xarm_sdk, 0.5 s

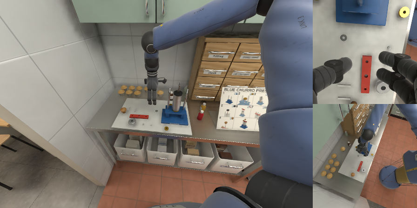R 699 -142 189, -1 -1 -100, -94 34 1, 40, tips 0 -32 176, 15 31 178, -15 31 178. Base. Head -14 40. Camera 139 -26 632, 74 -18 -65, -24 -97 0
arm.set_servo_cartesian([698.5, -142.3, 189.2, 179.5, -0.7, -109.8])
arm.set_gripper_position(225)
arm.move_thumb(0.0, -32.0, 176.1)
arm.move_index(15.2, 31.1, 177.6)
arm.move_middle(-15.2, 30.6, 178.0)
base.move(0.0, 0.0, 0.0)
head.move(-14.0, 40.0)

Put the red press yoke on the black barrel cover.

arm.set_servo_cartesian([716.0, -68.7, 91.9, 179.8, -0.2, -110.0])
arm.set_gripper_position(252)
arm.move_thumb(0.0, -34.2, 176.9)
arm.move_index(15.2, 32.8, 178.3)
arm.move_middle(-15.2, 33.1, 178.7)
base.move(0.1, 0.1, 0.0)
